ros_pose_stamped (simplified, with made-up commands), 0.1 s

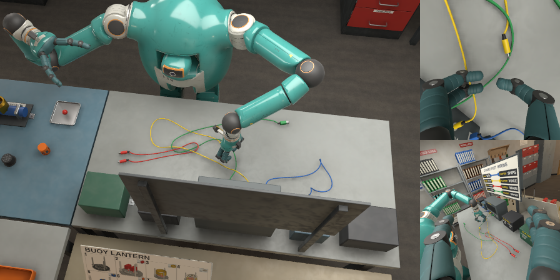R 336 -296 442, 46 88 -14, 85 -48 -22, 126, tips 0 -75 146, 12 74 147, -12 74 147. L 411 236 51, 3 2 -100, -80 60 -1, 20, tips 0 19 130, 12 -18 130, -12 -18 131. Base. Camera 1055 241 1469, -44 -6 -90, -12 99 -1
right_pose: {position: {x: 0.3357, y: -0.2956, z: 0.4419}, orientation: {x: -0.687, y: -0.315, z: -0.519, w: 0.399}}
right_gripper: {position: 0.1261}
right_thumb: {thumb_x: 0.0000, thumb_y: -0.0749, thumb_z: 0.1456}
right_index: {index_x: 0.0115, index_y: 0.0736, index_z: 0.1467}
right_middle: {middle_x: -0.0115, middle_y: 0.0736, middle_z: 0.1467}
left_pose: {position: {x: 0.4107, y: 0.2358, z: 0.0507}, orientation: {x: -0.449, y: 0.893, z: 0.001, w: 0.017}}
left_gripper: {position: 0.0200}
left_thumb: {thumb_x: 0.0000, thumb_y: 0.0190, thumb_z: 0.1295}
left_index: {index_x: 0.0115, index_y: -0.0183, index_z: 0.1305}
left_middle: {middle_x: -0.0115, middle_y: -0.0180, middle_z: 0.1307}
base: {forward: 0.0000, left: 0.0000, turn_left: 0.000}

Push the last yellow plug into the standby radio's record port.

right_pose: {position: {x: 0.3359, y: -0.2957, z: 0.4417}, orientation: {x: -0.687, y: -0.315, z: -0.518, w: 0.399}}
left_pose: {position: {x: 0.3774, y: 0.2179, z: 0.0441}, orientation: {x: -0.550, y: 0.835, z: 0.024, w: -0.019}}
left_thumb: {thumb_x: 0.0000, thumb_y: 0.0197, thumb_z: 0.1294}
left_index: {index_x: 0.0115, index_y: -0.0184, index_z: 0.1305}
left_middle: {middle_x: -0.0115, middle_y: -0.0186, middle_z: 0.1305}
